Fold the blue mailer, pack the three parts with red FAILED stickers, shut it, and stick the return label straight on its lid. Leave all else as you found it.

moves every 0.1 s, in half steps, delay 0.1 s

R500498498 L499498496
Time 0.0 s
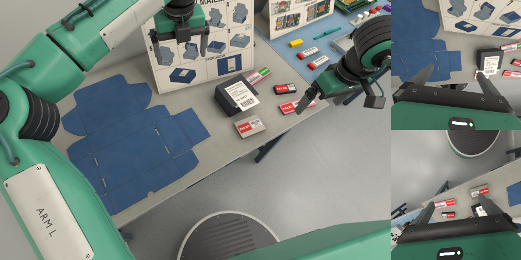C564 R585623328500600500403500475110e675582309 L491607359500600500597500525110e432566287

R500492498 L499492496
R497478496e496482503 L498478498e503484504
R497462496e496464503 L498462498e503466504
R499452496e498456502 L499454496e502458502
R499452496e498458502 L499454496e502460502
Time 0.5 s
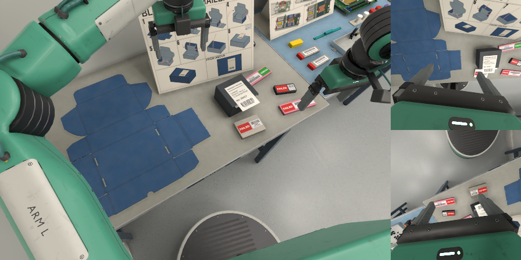C564 R585616328500600500403500475110e675575309 L491600359500600500597500525110e433560287

R498460498e496460503 L498460498e503462504
R498474498e498470502 L498474498e501472504
hold
R500498498
hold
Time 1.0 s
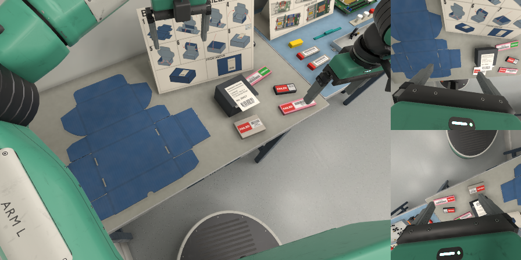C564 R585610328500600500403500475110e675569309 L491595359500600500597500525110e432554287

hold
L499496496
B500499502
B501493509
B501484521
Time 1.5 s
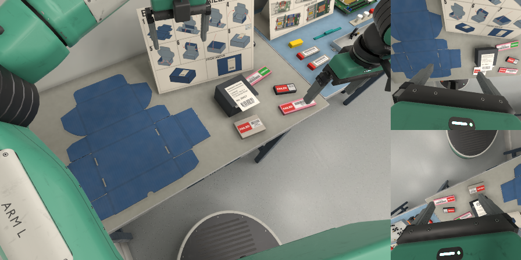C564 R584610329500600500404500473110e675569311 L489595358500600500596500527110e433553286

B502474533
B504465544
B505458553
B506453561
B507448568
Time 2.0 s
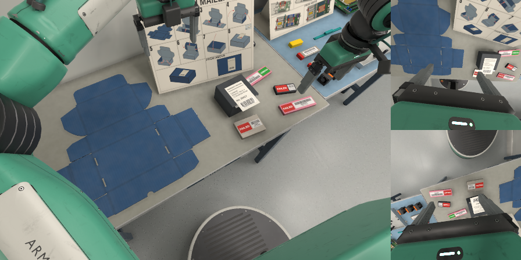C564 R581610341500600500410500457110e673569340 L483595353500600500590500543110e439554272

B508444573
B508442575
B508443574
B508445573
B507447569
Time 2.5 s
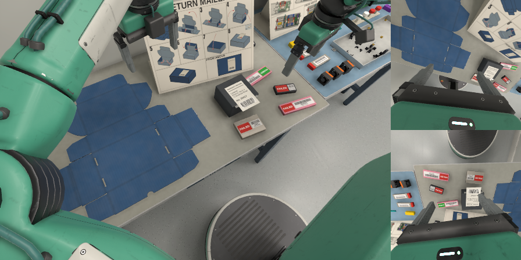C564 R571610359500600500425500433110e659569384 L473594343500600499574501567110e454554253

B506452563
B505458555
B504465545
B503473535
B502482524
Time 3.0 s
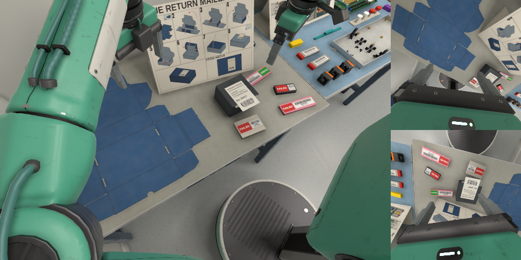C564 R561610369500600500440500420110e643569411 L468595334500600499560501580110e467554242

B501491512
hold
hold
hold
hold
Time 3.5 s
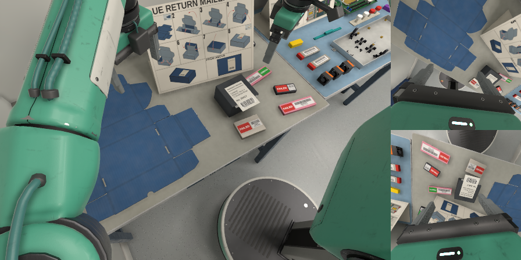C564 R559610370500600500442500419110e641569413 L467595333500600500558500581110e468553241

R465520496499518506460 L461528486502506502460
R427540489500536510460 L423556472505512505460
R410548484500540510460 L403568465507514505460
R410548484500540512460 L405566467507514505460e480540463
R417548487500542514460 L412564470507512507470e483540468
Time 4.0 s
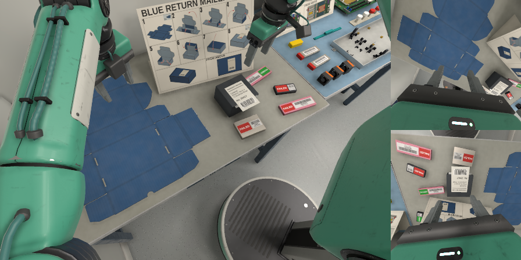C564 R541620368492600500421494439049e627570414 L448609327497600504566499575039e463562233

R421548488500542514460 L414562469507512507500e485542470
R417546489498542514470 L412564468507514507500e486544474
R415548489498540512500 L410564468507514507500e488542478
R415548489500540512500 L410564470507512505500e491542483
R415548489500542514500 L410564470507512507500e492542489
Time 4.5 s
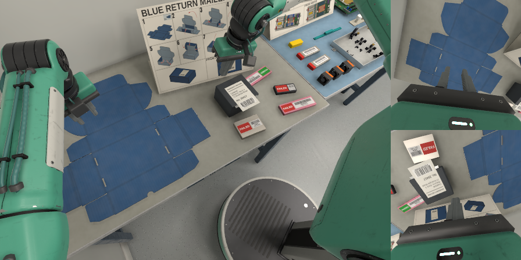C564 R519634365482598504405484474000e608574412 L423627318493599511575498566030e460574225

R415546489500542514500 L412564470507514507500
R418546491500542514500 L412562470507514507500
R418548491498542514500 L410562470507514507500
R418550491498542514500e428526471 L412564472507512507500
R418552493500540514500 L412570472507512507500
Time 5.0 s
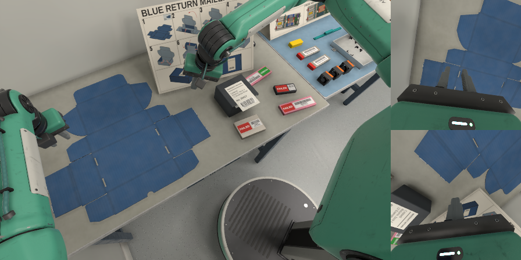C564 R493650362473595513406471517000e587580406 L395648309489597519584499555030e458586224

R424556492500538512500 L415576473505512507500e505552546
R444570495500528510500 L442582481503510506500e508546547
R469578497501518508500 L474578492
R490552500 L494546499
R498514500500502502500 L502510500502500502500
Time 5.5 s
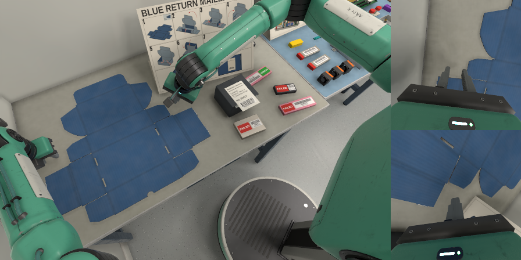C564 R482666361471594519412466534000e575590399 L384666306488597522587500549030e460598232

hold
L506496499
hold
hold
L504496501
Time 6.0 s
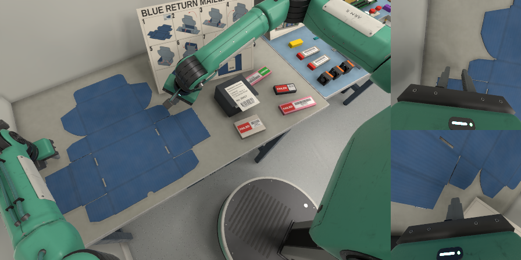C564 R481666361470594519413465534000e575590399 L384666306487597523587500549030e460598231

R504496499 L506494501
hold
hold
hold
R507518495 L507518493
R515536490 L512536488
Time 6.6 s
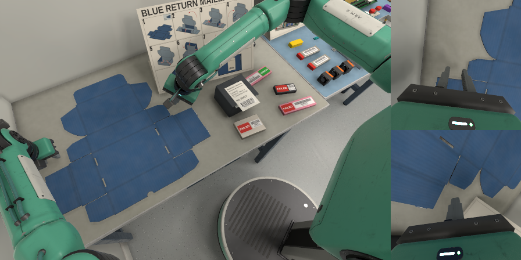C564 R482666361470594519413465534000e575591399 L384666306487596523587500549030e460599230

R512538488 L510538486
R508528489 L508526487
R516516475 L519514469498498500500
R526504457500498500500 L534504444
R531506440500494498500 L537504427500496498500e498490409
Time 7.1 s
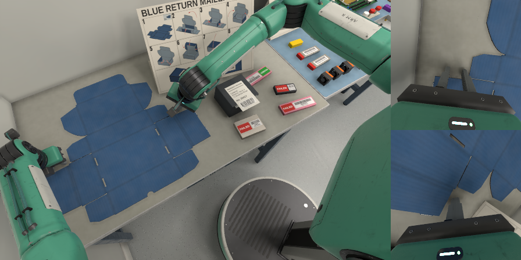C564 R485673357470593519413464534000e574594398 L388673300487597522587500550030e459600219

R528506437498494498500 L536504423500496498500e500488415
R526506437498494498500 L535504426498496498500e504492424
R523502444 L534500432498496500500e507492428
R513480466 L525472453498498502500e506480448
R495458493494500499500 L520442474497504509500
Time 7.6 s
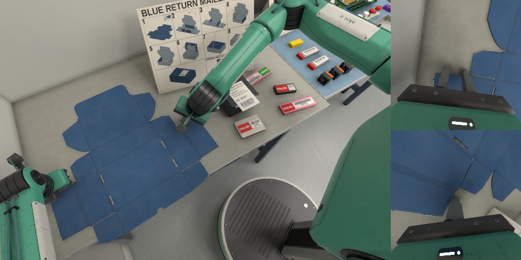C564 R491673342469593518411465530000e572594396 L397673282485596522585501553030e460596196

R472456513488506502500 L537440468498514525500
R455476519481514505500 L561462441496520541500
R436486520475520508500 L575472425498524551500
R426492520471524509500 L581474424498528553500
R420496521469526509500 L584474430496530553500
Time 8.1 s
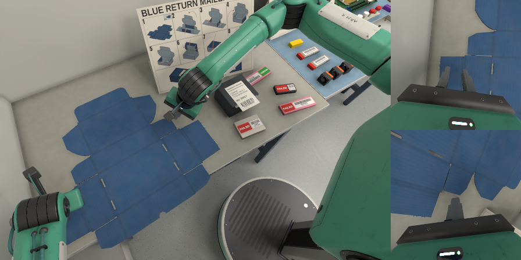C564 R479665346467594506417468546000e571596396 L410661268457587525587531539030e470591166

R421498523467526509500 L587480437497528555500
R425496522469524509500 L587490450499528555500
R428496520471522509500 L585498460497528555500
R430496517473520508500 L584504468497528555500
R434496519475520508500 L583508473498526553500
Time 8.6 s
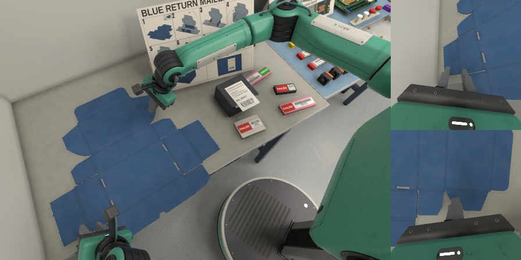C564 R457664352460591487433481572000e566605390 L434658253427557539566574516030e488594144

R436494518475522508500 L583510476498526553500
R434494519475522508500 L580514481498526553500
R434496519475520508500 L578520483498526553500
R444510515479518507500 L568540493497528555500e474532528
R459530511485514506500 L556568505497530557500
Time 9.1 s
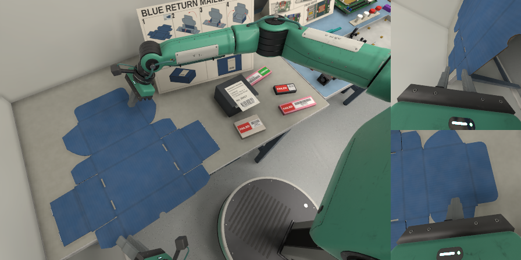C564 R438664357451583475449496586000e558611380 L456664246420519557525597502030e490599142

R477532506492508503500 L538560510499524545500
R492514503 L521528507
R504498499500500502500
L504494499500500502500
hold
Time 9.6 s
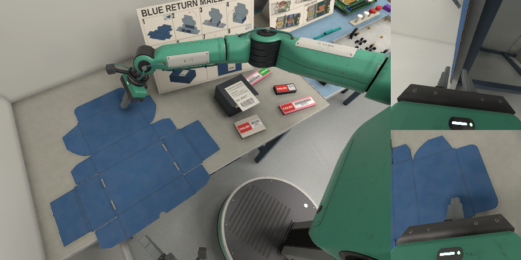C564 R434669358448581473454500589000e556614377 L462673248427500568500600500030e485606149

hold
hold
L500498502
R504496499 L500498500
R504496499
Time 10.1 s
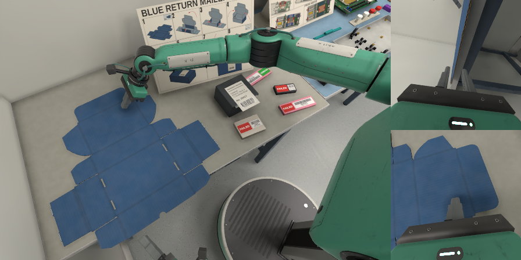C564 R434669358448581473454500589000e556614377 L462673248427500568500600500030e484606149

hold
hold
R500506502 L481496521
R500514502 L462496541
R500516502 L457498545
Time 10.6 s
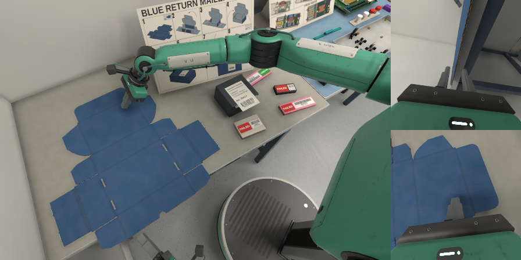C564 R434671358448581473454500589000e555615376 L457673252427500568500600500030e483607151

R502510502 L464498538
L481496521
hold
R502504500500500500500
hold
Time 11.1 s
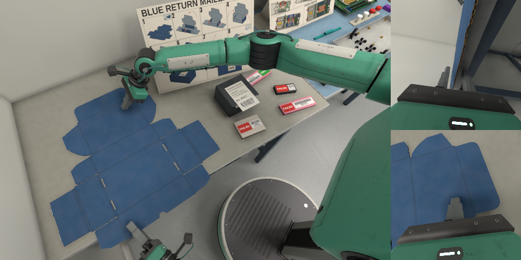C564 R433671358448581473454500589000e555615376 L452673257427500568500600500030e480608154

hold
L500498502
L500498502500498500492
hold
L502498500500500500492
hold
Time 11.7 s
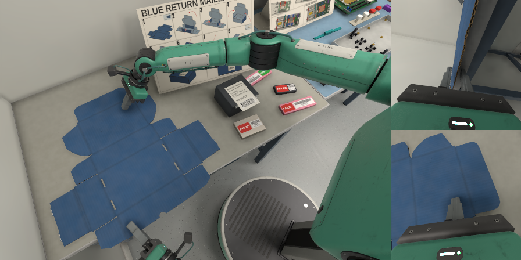C564 R433671358448581473454500589000e555615376 L452673257426500567500600500014e480609155

L502498500500500500494
hold
L502498502500500500497
hold
hold
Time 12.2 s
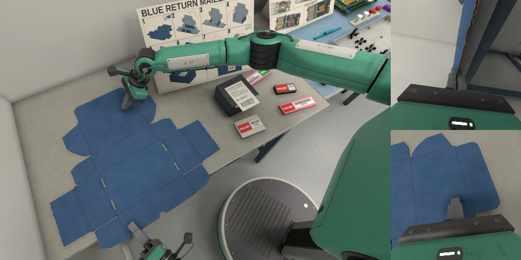C564 R433671358448581473454500589000e555615376 L452673257426500567500600500003e480609155

hold
L500488502493500497497
L500470502484500490500
L499450504477500485500
L497440509473500482500
L494436513471500480500
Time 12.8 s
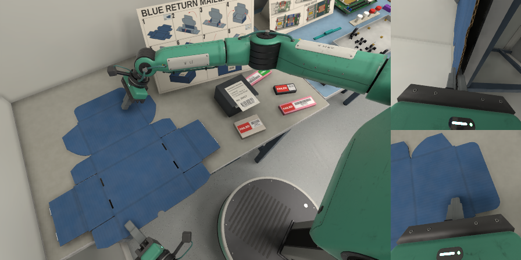C564 R433671358448581473454500589000e555615376 L451663258428522565512597481003e486600146

L491434518469500481500
L489434522469500481500
L486436529471498482500
L481440535471498482500e468478527
L478442540469500481500e454474544
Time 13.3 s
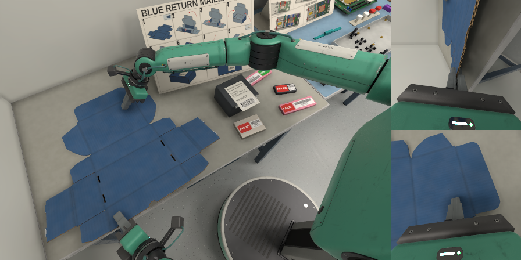C564 R433671358447581473454499589000e555615375 L448647263434550556528586457003e488592144

Re495502495 L471440549466500479500e442466566
R504504497 L468438556462498478500e429454586
L459440569460498476500e421440614
L450444581455498473500
L445452588455498473500
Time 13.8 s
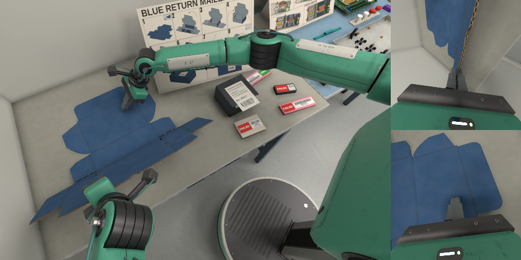C564 R433671358447581473454500589000e555615376 L437629281453583528546551427003e470578169

L444464590455498475500
L444480590458498476500
L443494588460498478500e475468674
L445510584462498480500e489484672
L448524579465498481500e501506668
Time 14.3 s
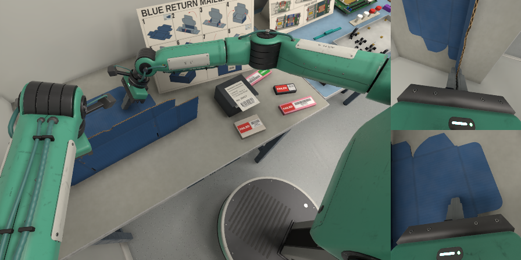C564 R433671358447581473454500589000e555615376 L424624302474596497553512416003e461566214

L452536568469498485500e509524659
L459544559471498486500e520536653
L465550548474498488500
L470552541476500492500
L476552530479500493500
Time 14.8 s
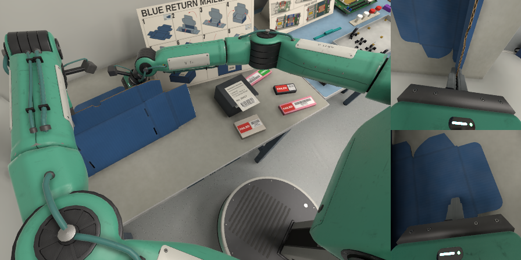C564 R433671358447580473454500589000e555615376 L412631321489595472552481417003e467574254

L481548519483498493500
L494532503487498496500
L507514483494498501500
L517498465501500504500
L523488452503500504500
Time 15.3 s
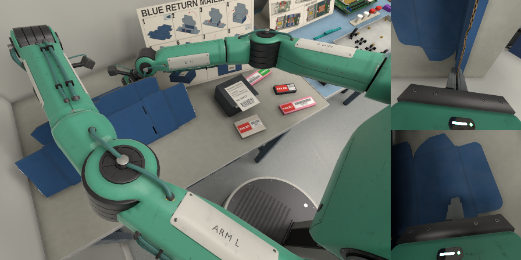C564 R433671358447581473454500589000e555615376 L412632322490594469552478417003e471577261

L530486445502498502500
L535484438502498502500e469472410
R522482488 L540486433502498502500e475472409
R555450467 L541492431502498502500e481480408
R583426462 L543496428502498502500
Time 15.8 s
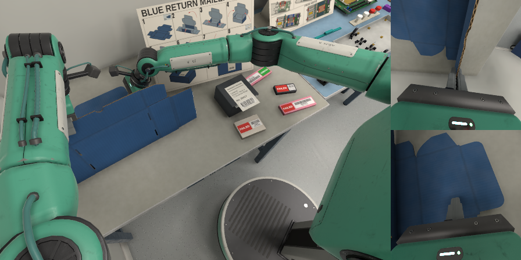C564 R439667355448581473454500589000e560613383 L421625307486596474553485417003e463566234

R609424483502496498500 L551504417504498501500
R625428508501494496500 L556514408504498501500
R634432525501492494500 L558528408504498501500e497508395
R634436529503490493500 L554542410504498501500e503512402
R626444516508484497500 L551556417502498502500
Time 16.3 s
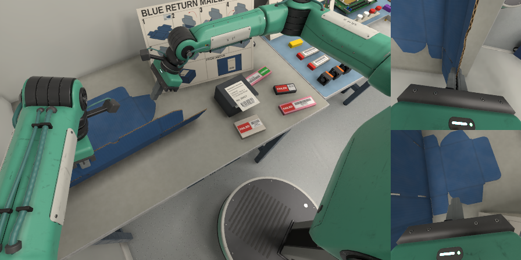C564 R472648357451583472449499586000e586602405 L435629284482596481554493416003e461566203

R614456492512476498500 L547566426500500500500
R596470456520464501500 L539574439500500500500
R579484423529454503500 L531578451502498500500
R564496393536444508500e479476493 L522576462502498500500
R554504372538436512500e453474483 L516570473502500500500
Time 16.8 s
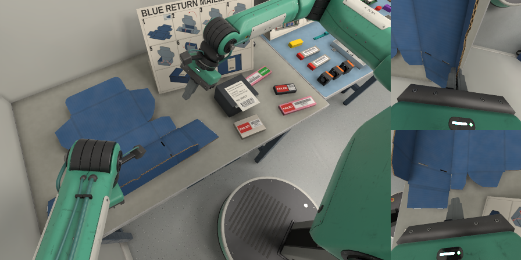C564 R496641342458587476422479560000e596595409 L445649269479597484554498416003e463576187

R549506364540434512500 L511562482e499524494
R547508363540434512500 L508554489e497514505
R547504363540434512500 L505540495500498500500
R543508378536440510500 L504532497
R525502429521464507500 L502516498500500498500
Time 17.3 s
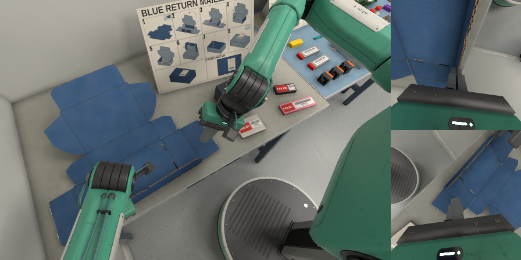C564 R509643305460590484409458492000e573587397 L446662266478597486554500416003e463581186

R509500480
R502500502
hold
hold
hold
hold
